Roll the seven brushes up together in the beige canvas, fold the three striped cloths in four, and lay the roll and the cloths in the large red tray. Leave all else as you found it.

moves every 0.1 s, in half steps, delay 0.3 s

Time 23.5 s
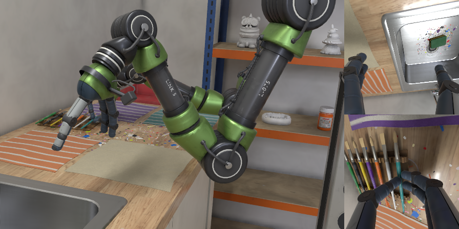C515 R438596582462592511590539481004t500488644i512510646m488510646e557577575 L458565443476597507449494414126t500575645i512426647m488426647e531580464

hold
Rt500501500
Rt500501500
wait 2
R502502500499500492500
R500504500499500486500
R498504500501500484500
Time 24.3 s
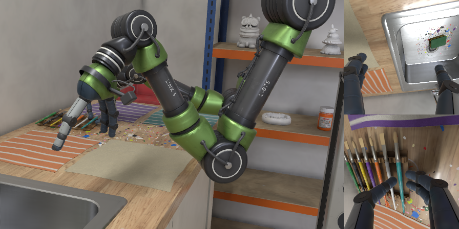C515 R438596582463592511590539481016t500483646i512516647m488516647e557577575 L458565443476597507449494414126t500575645i512426647m488426647e531580464

R498502502501500486500
R500502502501500490500
hold
hold
R504498500
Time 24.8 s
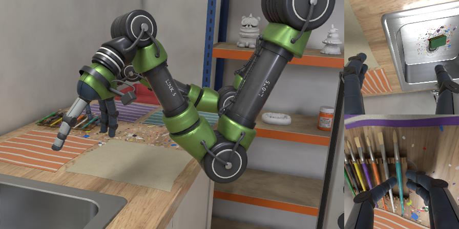C515 R437597582471595512593531482016t500483646i512516647m488516647e553575575 L458565443476597507449494414126t500575645i512426647m488426647e531580464

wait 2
Rt500505500i500495500m500495500
hold
R502498502t500505500i500495500m500495500
Rt500501500i500494500m500499500
Ri500494500
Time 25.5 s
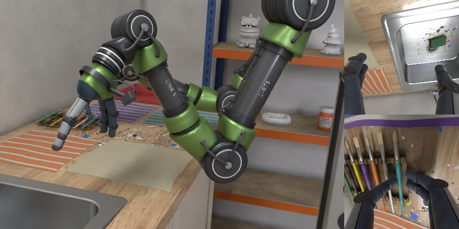C515 R437597582472595512594530482015t500483646i512515647m488515647e552574575 L458565443476597507449494414126t500575645i512426647m488426647e531580464

Ri500494499m500499499
Rt500504499i500498499m500496499
Rt500509497i500497498m500493498
Rt500512495i500495497m500490497
Ri500493496m500490496
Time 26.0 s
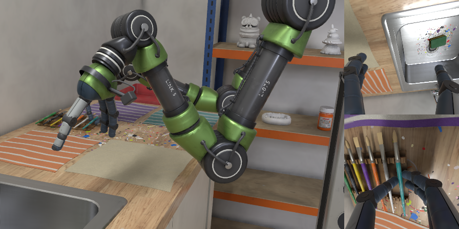C515 R437597582472595512594530482008t500485646i512508647m488513647e552574575 L458565443476597507449494414126t500575645i512426647m488426647e531580464

Ri500492497
Rm500489496
Ri500493497
hold
hold
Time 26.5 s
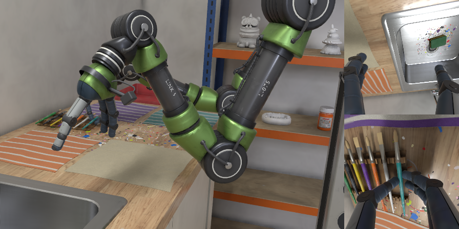C515 R437597582472595512594530482006t500488645i512508646m488513647e552574575 L458565443476597507449494414126t500575645i512426647m488426647e531580464

R502498502
R502496502
R502494502
hold
R502492500
R502492500
R502488500500502500500
R504486500
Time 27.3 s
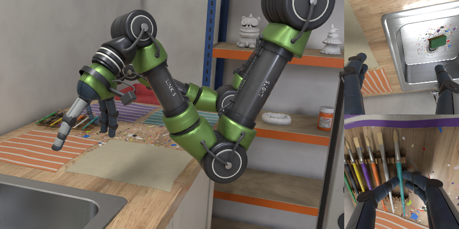C515 R437597582472595512594529482006t500488645i512509647m488513648e552574575 L458565443476597507449494414126t500575645i512426647m488426647e531580464

R504482500
R502478500
R502476502
R502478502i500492497m500494498
hold
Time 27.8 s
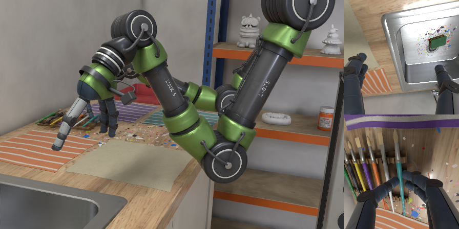C515 R437595582473595512594529481006t500488645i512509647m488513648e551574575 L458565443476597507449494414126t500575645i512426647m488426647e531580464

hold
hold
hold
R507492491
R511486481
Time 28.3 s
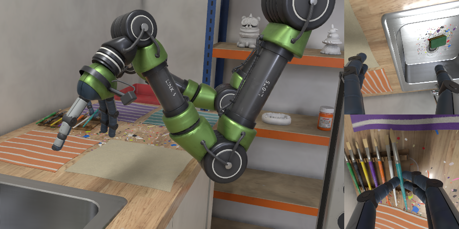C515 R437591582473595512594529481003t500489645i512509647m488510647e550573575 L458565443476597507449494414126t500575645i512426647m488426647e531580464

R518478465
R523470452
R530468432
R534470416
R542480403498500500500
R545488397498502502500
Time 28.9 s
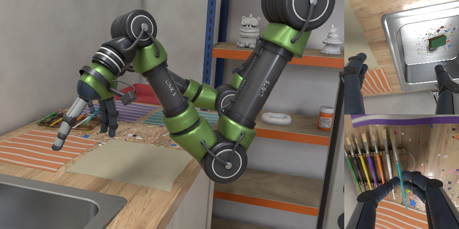C515 R439588577472595512594530481003t500489645i512509647m488510647e551574573 L458565443476597507449494414126t500575645i512426647m488426647e531580464

R549496394496504504500
R549498394496506504500
R549500394496506504500
R549500392
R547500393498504504500t500508497i500491496m500493497
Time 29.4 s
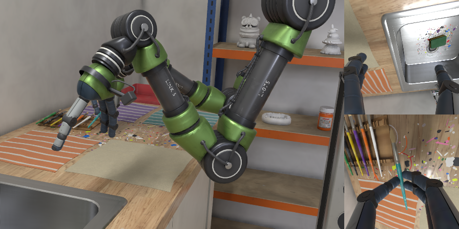C515 R446584560472595512593530480003t500489645i512509647m488510647e555575566 L458565443476597507449494414126t500575645i512426647m488426647e531580464

R547498391498504504500
R545500391496506504500
R541500391496506504500
R533502396
R528504402498504504500
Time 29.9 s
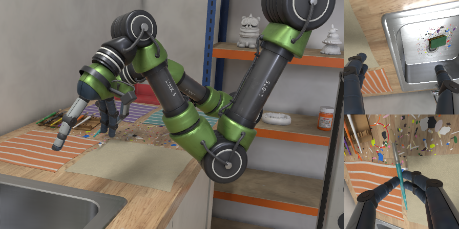C515 R456585535469594511591533476003t500489645i512509646m488510647e560576558 L458565443476597507449494414126t500575645i512426647m488426647e531580464

R519512419498502502500
R512518435
R507518455
R506514472
R503510486
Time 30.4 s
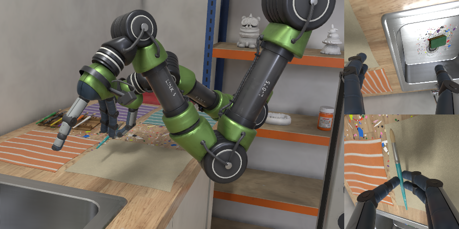C515 R463586514467594511589535472003t500489645i512508646m488510646e562575549 L458565443476597507449494414126t500575645i512426647m488426647e531580464

R504504494
hold
hold
hold
R501502510493502492500
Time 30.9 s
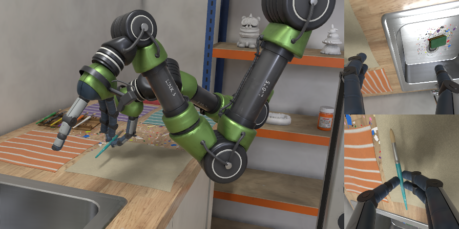C515 R463589508467594511589535472003t500489645i512508646m488510646e561574546 L458565443476597507449494414126t500575645i512426647m488426647e531580464

R499506516487504485500
R497514520482504477500
R497522520480504473500
R497528516482504473500
R499530512484504475500
R500528506
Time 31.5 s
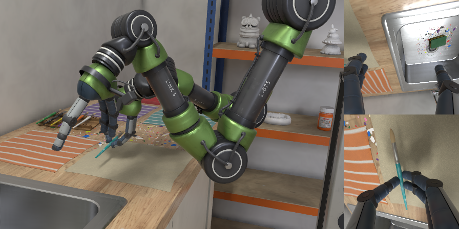C515 R463590509471596507591529470003t500489645i512508646m488510646e560573547 L458565443476597507449494414126t500575645i512426647m488426647e531580464

R502522504
R502516502
R502510502498500498500
hold
R502502502
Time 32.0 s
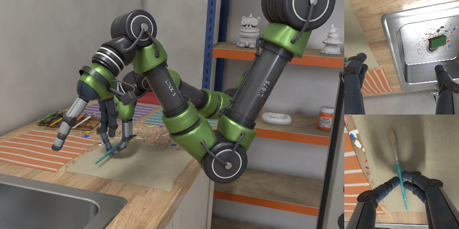C515 R463596511488599497593510465003t500489645i512508646m488510646e556572549 L458565443476597507449494414126t500575645i512426647m488426647e531580464

hold
hold
Rt500504499i500495498m500497499
Rt500499500i500499500m500499500
Rt500499500i500502500m500502500
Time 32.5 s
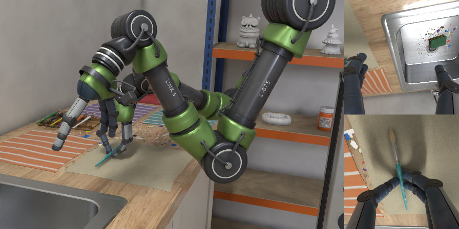C515 R463598511489599496593509465003t500489645i512508646m488510646e556572550 L458565443476597507449494414126t500575645i512426647m488426647e531580464

Rt500498500i500503500m500503500
Rt500497500i500504500m500504500
Rm500504500
Ri500504500
Rm500502500
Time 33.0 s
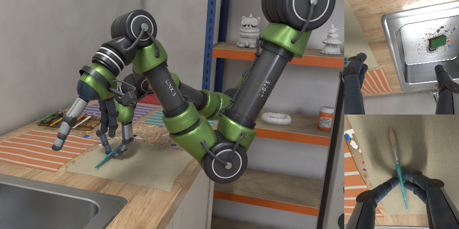C515 R463598511489599496593509465007t500486645i512510647m488511647e556572550 L458565443476597507449494414126t500575645i512426647m488426647e531580464

Ri500503500
Rm500501500
hold
hold
R502490502
R502482502
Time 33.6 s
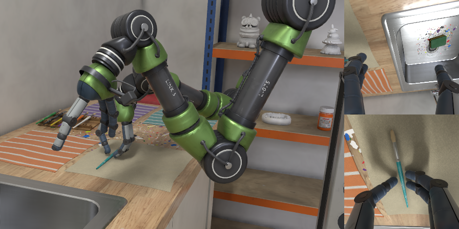C515 R463598511489599496593509465015t500484646i512516647m488515647e556572550 L458565443476597507449494414126t500575645i512426647m488426647e531580464

R502470502
R502460504
R495456516
R484456535
R474464556
R465470573500500502500
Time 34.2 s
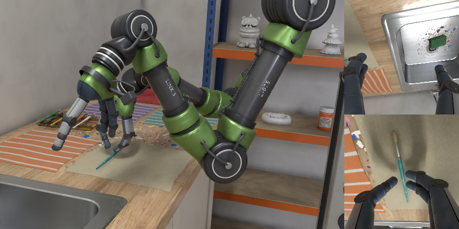C515 R463593511489599496593509465015t500484646i512516647m488516647e555571549 L458565443476597507449494414126t500575645i512426647m488426647e531580464

R458478587504498504500
R454484595506496506500
R452490597509494507500
R453494599511494507500
R453496599511492507500
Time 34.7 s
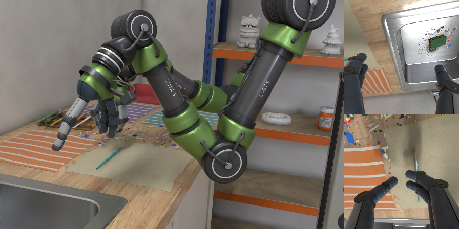C515 R456587524488599497593510466015t500484646i512516647m488516647e551570552 L458565443476597507449494414126t500575645i512426647m488426647e531580464

R453496599511492507500
R453496601513492509500
R455496601513492509500
R457496603513492509500
R459498603511492509500
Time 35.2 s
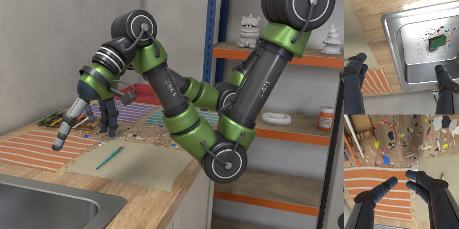C515 R446586542484599503594516471015t500484646i512516647m488516647e547569560 L458565443476597507449494414126t500575645i512426647m488426647e531580464

R461498603511492509500
R465500603511494509500
R470502598509496507500
R478508590
R483516575
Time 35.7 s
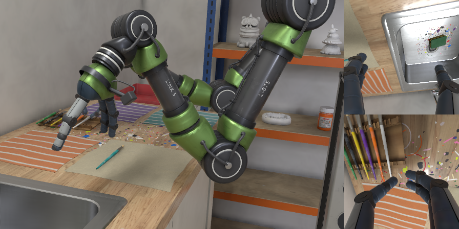C515 R436586566477597510595524479015t500484646i512516647m488516647e545569567 L458565443476597507449494414126t500575645i512426647m488426647e531580464

R488522559502500502500
R495528538
R499530522
R503524508
R504518502
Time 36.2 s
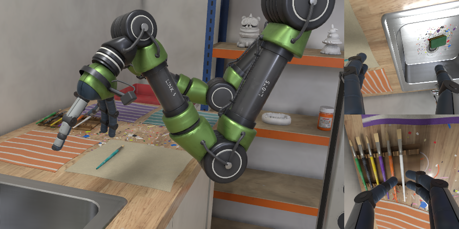C515 R431589582475596513594527481015t500484646i512516647m488516647e543568574 L458565443476597507449494414126t500575645i512426647m488426647e531580464

hold
R502504502
R502500502
hold
hold
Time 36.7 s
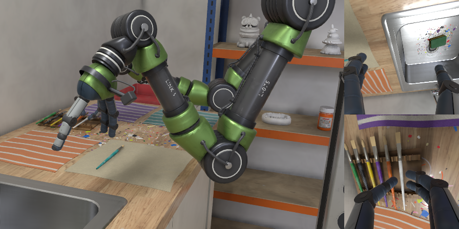C515 R431593583475596513594528481015t500484646i512516647m488516647e544569575 L458565443476597507449494414126t500575645i512426647m488426647e531580464

R502504502
R502510502
R502516502
R502516502
R502514502
R502510502
hold
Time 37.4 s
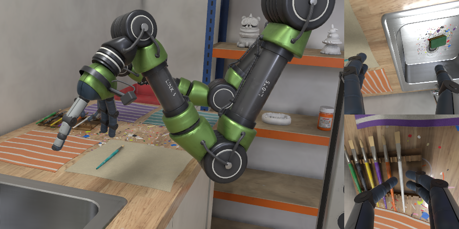C515 R431595583475596513594528481015t500484646i512516647m488516647e545570575 L458565443476597507449494414126t500575645i512426647m488426647e531580464

hold
hold
Rt500505500i500495500m500495500
hold
Rt500505500i500495500m500495500
Rt500505500i500494500m500495500
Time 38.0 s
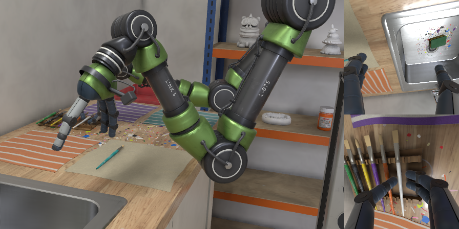C515 R431597584474596513594528481015t500484646i512516647m488515646e545570575 L458565443476597507449494414126t500575645i512426647m488426647e531580464

R502498500t500505500i500494500m500495500
Rt500502499i500499499m500499499
Rt500505497i500497498m500497498
Rt500509495i500494496m500494497
Rt500510495i500492497m500493497
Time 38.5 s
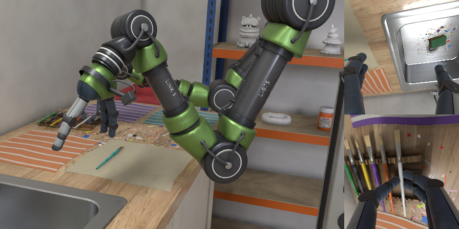C515 R430597584475596513594528481004t500489646i512511647m488510647e545570575 L458565443476597507449494414126t500575645i512426647m488426647e531580464

hold
Rm500492497
hold
Rt500508497i500492497
hold
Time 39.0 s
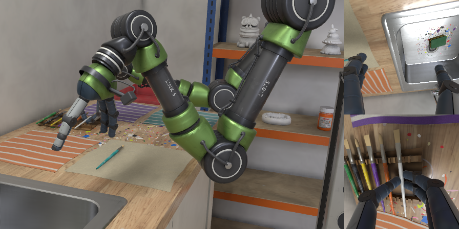C515 R430597583475596513594528481002t500490645i512510647m488510646e545570575 L458565443476597507449494414126t500575645i512426647m488426647e531580464

hold
R502494502
R502488502
R502476502
R504468500
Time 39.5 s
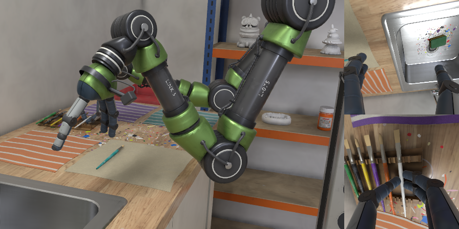C515 R430597583475596513594528481002t500490645i512510647m488509646e545570575 L458565443476597507449494414126t500575645i512426647m488426647e531580464

R505458492
R511454479
R517456459
R524464438
R533476422498500500500
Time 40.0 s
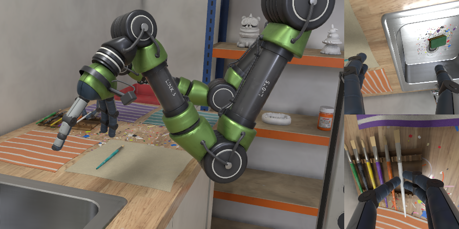C515 R431592583474596513594528481002t500490645i512510647m488509646e544569575 L458565443476597507449494414126t500575645i512426647m488426647e531580464

R542486409496502500500
R548494405494502500500
R552496404492504503500
R556498404492504503500
R560500406492504503500
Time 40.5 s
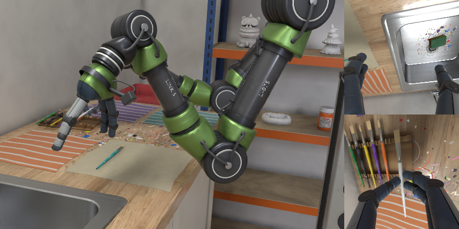C515 R434586572474596513594528481002t500490645i512510647m488509646e546570570 L458565443476597507449494414126t500575645i512426647m488426647e531580464

R560500406492504503500
R560502408492506503500
R560502408492506503500
R560502408492506503500
R560502406492504503500
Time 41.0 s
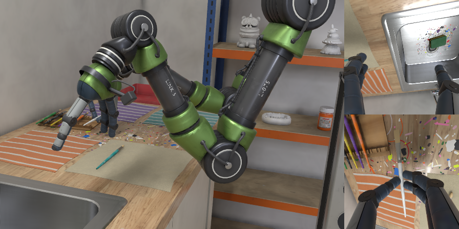C515 R445586552473596509593528477002t500490645i512510647m488509646e553574563 L458565443476597507449494414126t500575645i512426647m488426647e531580464

R558502406492504503500
R552504408494504502500
R544506413494504502500
R537512421
R530518432496502500500
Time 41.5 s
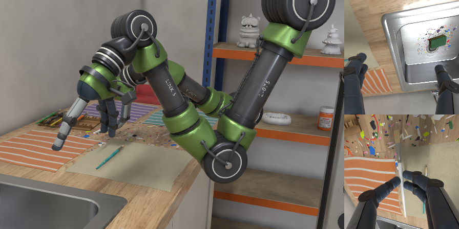C515 R458586531471596504591529472002t500490645i512510647m488509646e560576557 L458565443476597507449494414126t500575645i512426647m488426647e531580464

R520522447
R515524457
R510520469
R509516479
R505508490
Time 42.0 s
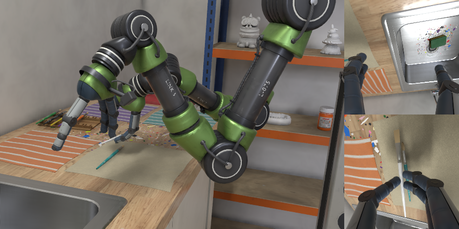C515 R465589515470595502590529469002t500490645i512510647m488509646e563577552 L458565443476597507449494414126t500575645i512426647m488426647e531580464

hold
hold
hold
R502508500508500497500
R502516498516500495500
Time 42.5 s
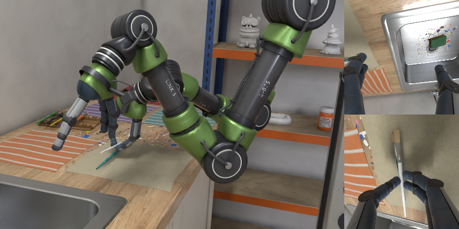C515 R466593510470595502590529469002t500490645i512510647m488509646e564576551 L458565443476597507449494414126t500575645i512426647m488426647e531580464

R502520498520500495500
R502518498520500495500
R502516500516500495500
R502510500512500497500
hold
hold
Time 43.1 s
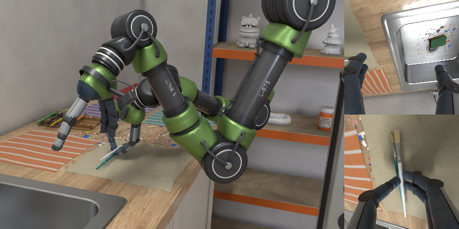C515 R466596510473596511591529472002t500490645i512510647m488509646e563575548 L458565443476597507449494414126t500575645i512426647m488426647e531580464

hold
hold
Rt500504498i500496498m500496498
Rt500501500i500499500m500499500
Rt500498500i500502500m500502500
Rt500497500i500503500m500503500
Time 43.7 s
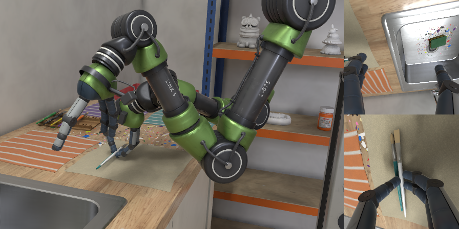C515 R466597510474595516592530473002t500490645i512510647m488509646e562574547 L458565443476597507449494414126t500575645i512426647m488426647e531580464

Rt500496500i500504500m500504500
Rt500496500i500505500m500505500
hold
Rt500498500i500502500
hold
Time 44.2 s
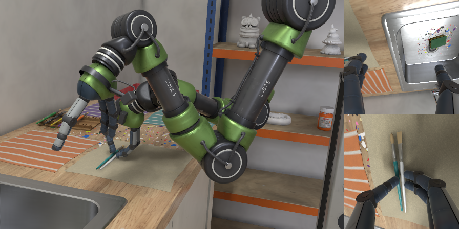C515 R466597510474595516592530473008t500487645i512512647m488512646e562574547 L458565443476597507449494414126t500575645i512426647m488426647e531580464

Rt500499500
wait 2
R502492502
R502484502
R502470502
R500462504
R495456516
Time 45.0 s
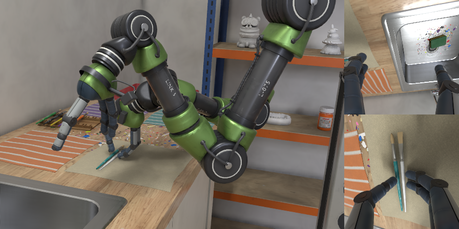C515 R466597510474595516592530473016t500483646i512516647m488516647e562574547 L458565443476597507449494414126t500575645i512426647m488426647e531580464

R486456533
R476462556
R465468573
R457480583500498500500
R450486590
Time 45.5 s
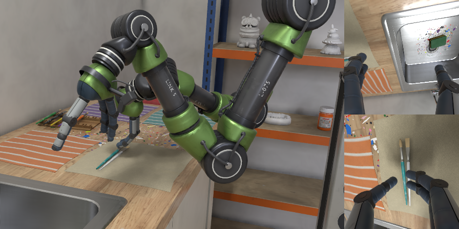C515 R465590512474595516592530473016t500483646i512516647m488516647e560573547 L458565443476597507449494414126t500575645i512426647m488426647e531580464

R446492594500496500500
R442494594500496500500
R440496592500496500500
R440498590500496500500
R438498590500496500500
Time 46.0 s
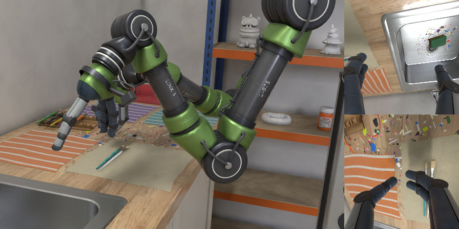C515 R456586528474595516592529474016t500483646i512516647m488516647e556573552 L458565443476597507449494414126t500575645i512426647m488426647e531580464

R438498592500496500500
R440496592498496500500
R442498592498496500500
R442496594500494500500
R444496596
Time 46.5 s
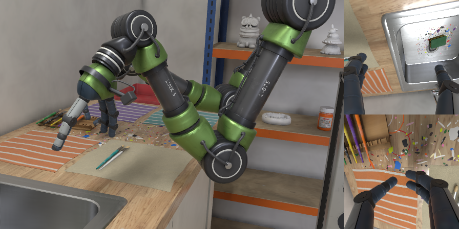C515 R441586549475596515593528477016t500483646i512516647m488516647e549571559 L458565443476597507449494414126t500575645i512426647m488426647e531580464

R450496598500496500500
R457498599498496500500
R464502595
R474508588
R483516573
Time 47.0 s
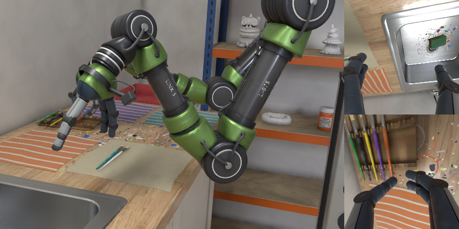C515 R429586568475596513594527480016t500483646i512516647m488516647e541566567 L458565443476597507449494414126t500575645i512426647m488426647e531580464

R490524557502500502500
R496530536
R501530518
R503524508
R502516504
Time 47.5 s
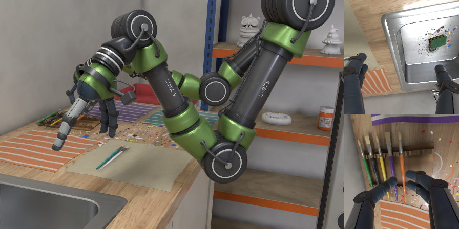C515 R424589583475596513594527481016t500483646i512516647m488516647e538564575 L458565443476597507449494414126t500575645i512426647m488426647e531580464

hold
hold
hold
hold
R502504504
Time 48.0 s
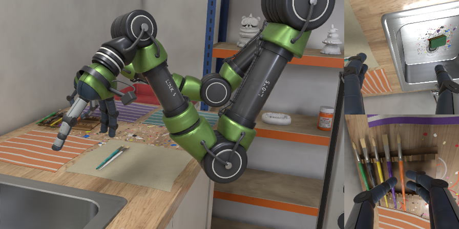C515 R424593585475596514594527481016t500483646i512516647m488516647e539565575 L458565443476597507449494414126t500575645i512426647m488426647e531580464

R504512506
R505516508
R504518506
R504514506
R504510504
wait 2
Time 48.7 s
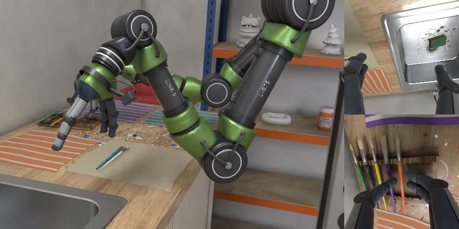C515 R424595586475596514594528481016t500483646i512516647m488516647e539565576 L458565443476597507449494414126t500575645i512426647m488426647e531580464

hold
Rt500504500i500495500m500496500
Rt500505500
Rt500505500i500494500m500496500
Rt500505500i500494500m500495500
Rt500505500i500494500
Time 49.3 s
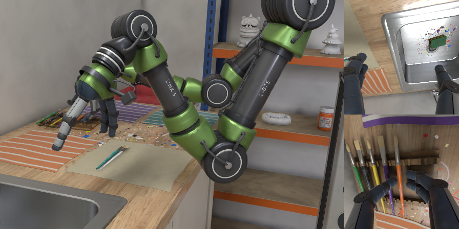C515 R424597586475596514594528481016t500483646i512516647m488516646e540566576 L458565443476597507449494414126t500575645i512426647m488426647e531580464

Rt500500499i500499499m500495500
Rt500503498i500497498m500499499
Rt500507497i500494497m500496498
Rt500511495i500492497m500495497
Rt500511496i500492497m500494497
